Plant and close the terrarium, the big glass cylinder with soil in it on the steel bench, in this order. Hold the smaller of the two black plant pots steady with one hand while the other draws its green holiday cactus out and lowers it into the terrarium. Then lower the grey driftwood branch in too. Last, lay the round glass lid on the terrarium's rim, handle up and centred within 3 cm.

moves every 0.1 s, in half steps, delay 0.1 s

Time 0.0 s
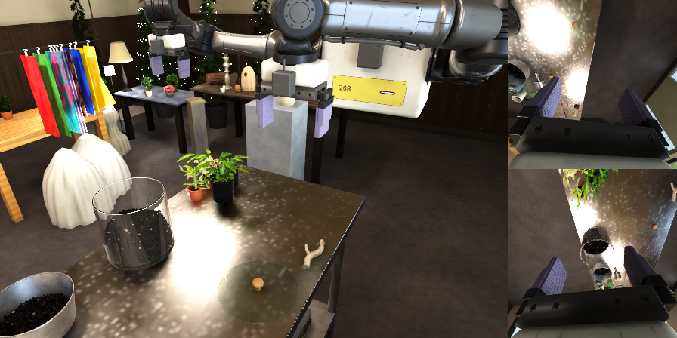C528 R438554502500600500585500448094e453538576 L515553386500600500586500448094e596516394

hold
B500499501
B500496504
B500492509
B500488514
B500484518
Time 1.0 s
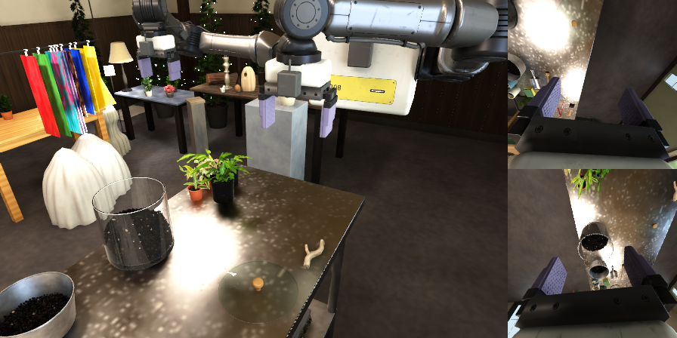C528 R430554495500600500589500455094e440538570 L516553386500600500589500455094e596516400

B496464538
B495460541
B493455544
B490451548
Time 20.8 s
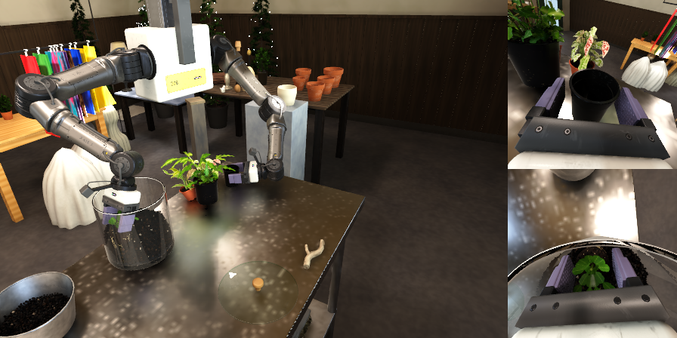C528 R398646443477591465417500555060e344562485 L472665554401509505505500600082e519620622

hold
hold
hold
hold
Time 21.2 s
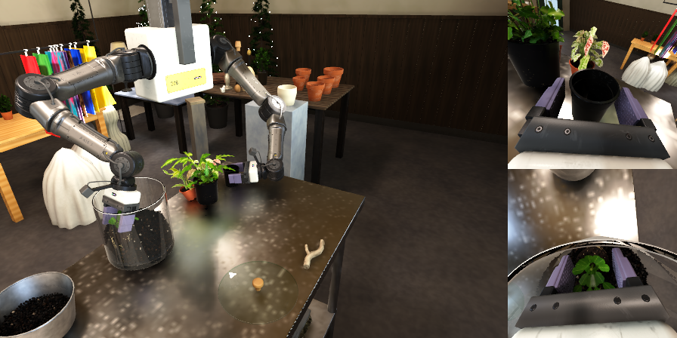C528 R398646443477591465417500555060e344562485 L472665554401509505505500600082e519620622

hold
hold
hold
hold
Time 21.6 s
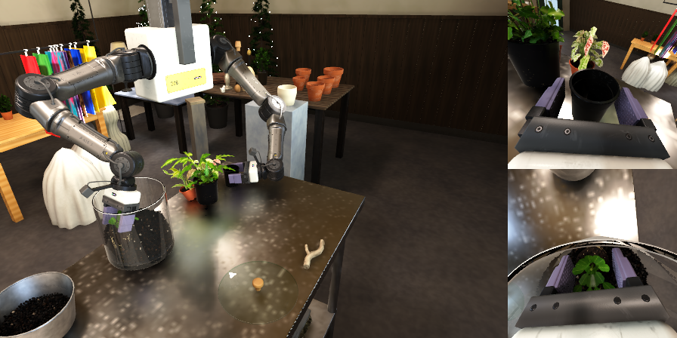C528 R398646443477591465417500555060e344562485 L472665554401509505505500600082e519620622

hold
hold
hold
hold
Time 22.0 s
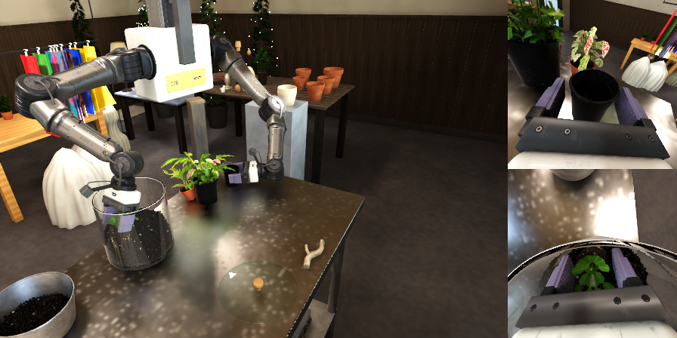C528 R398646443477591465417500555060e344562485 L472665554401509505505500600082e519620622

hold
hold
hold
hold
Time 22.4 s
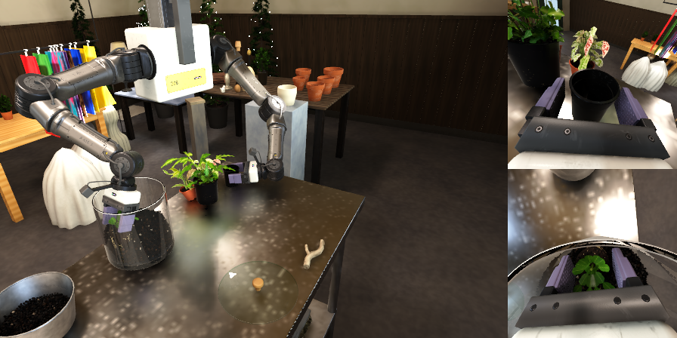C528 R398646443477591465417500555060e344562485 L472665554401509505505500600082e519620622

hold
hold
hold
hold
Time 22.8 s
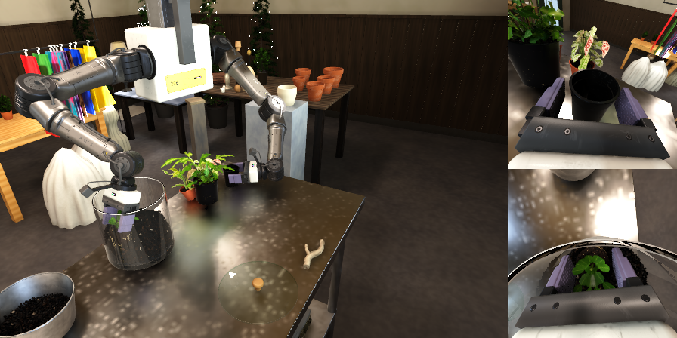C528 R398646443477591465417500555060e344562485 L472665554401509505505500600082e519620622

hold
hold
hold
hold
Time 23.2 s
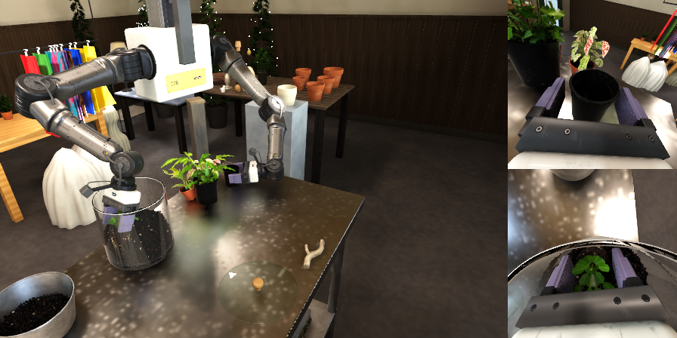C528 R398646443477591465417500555060e344562485 L472665554401509505505500600082e519620622

hold
hold
hold
hold
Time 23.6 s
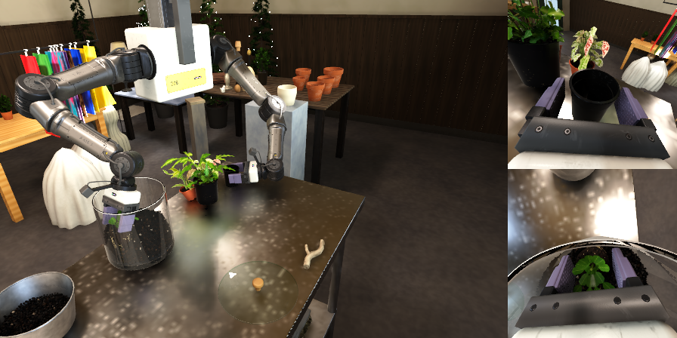C528 R398646443477591465417500555060e344562485 L472665554401509505505500600082e519620622

hold
hold
hold
hold
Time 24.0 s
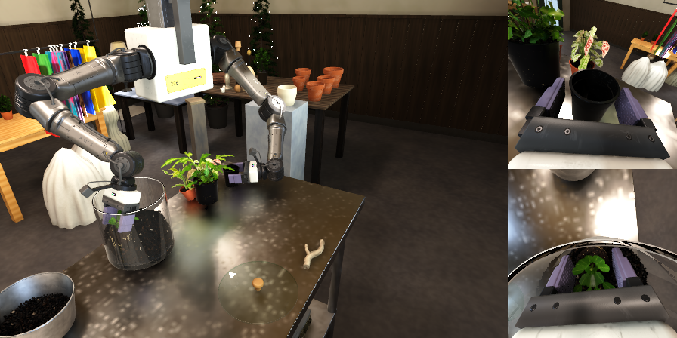C528 R398646443477591465417500555060e344562485 L472665554401509505505500600082e519620622

hold
hold
hold
hold
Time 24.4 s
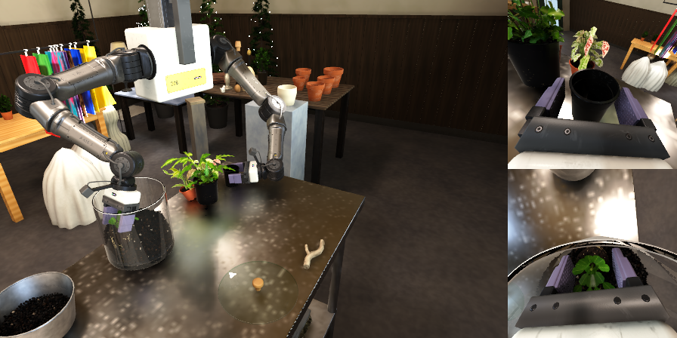C528 R398646443477591465417500555060e344562485 L472665554401509505505500600082e519620622

hold
hold
hold
hold
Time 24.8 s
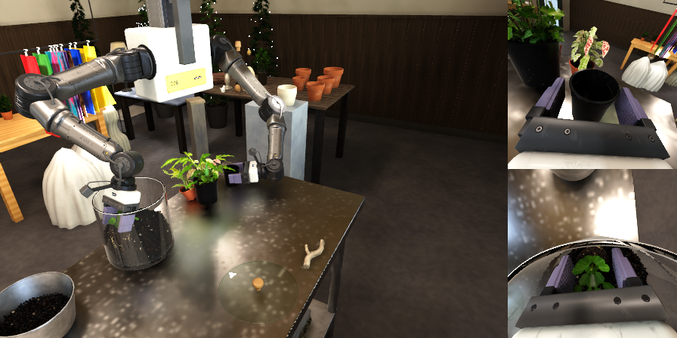C528 R398646443477591465417500555060e344562485 L472665554401509505505500600082e519620622

hold
hold
hold
hold
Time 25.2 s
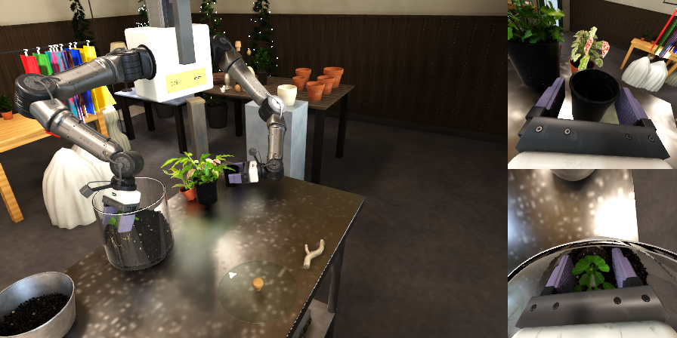C528 R398646443477591465417500555060e344562485 L472665554401509505505500600082e519620622

hold
hold
hold
hold
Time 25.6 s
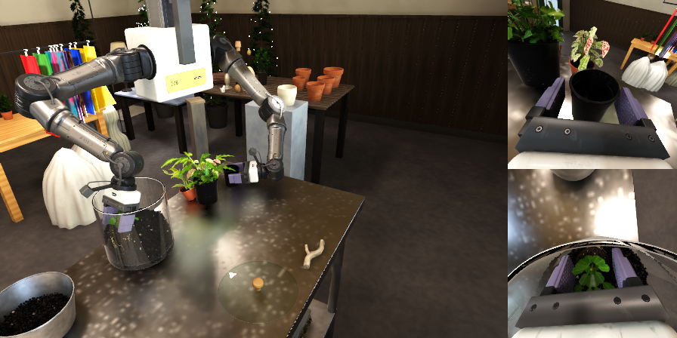C528 R398646443477591465417500555060e344562485 L472665554401509505505500600082e519620622

hold
hold
hold
R500486500 L506498500
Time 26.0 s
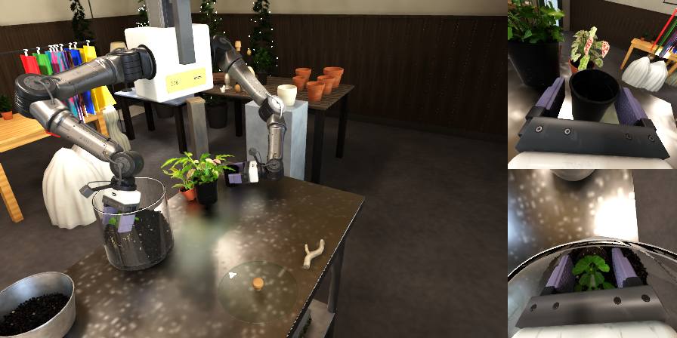C528 R398646443477591465417500555060e344562485 L472665554401509505505500600082e519620622

R500468500 L516498499500500500512
R500446500 L528496499
R502428500 L538490498
R506420502 L548480498
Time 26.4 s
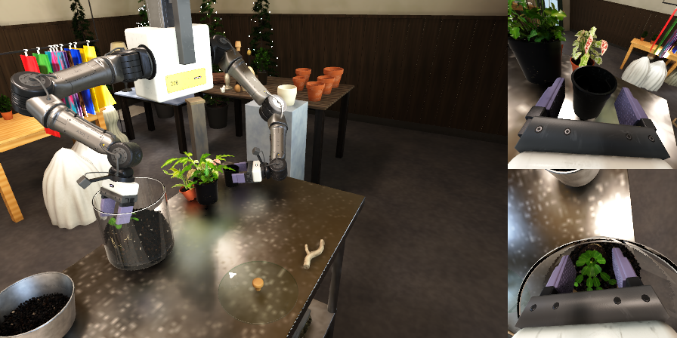C528 R398637443477591465417500555060e341561487 L476664553401509505505500600083e520619622

R512420507502498500497 L554470497
R529432523504496498496 L556464497
R552448538504492498500 L554462499
R573464551506488498500 L540468500
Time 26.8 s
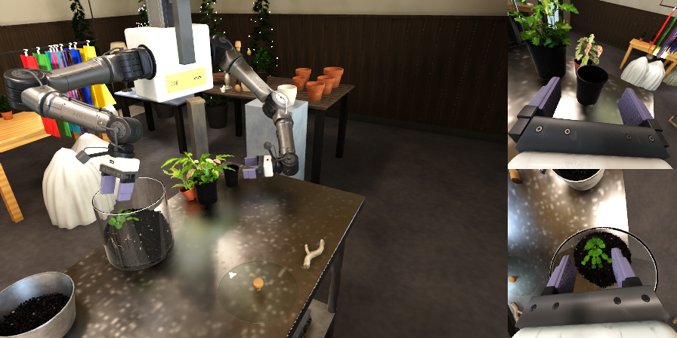C528 R403621446479591466415500553056e338558488 L488657553401509505505500600094e523615622

R585474560510486496497e553478479 L526480499
R589480564510486496500 L512490499
R589482566508486496497
R589484568510486496500
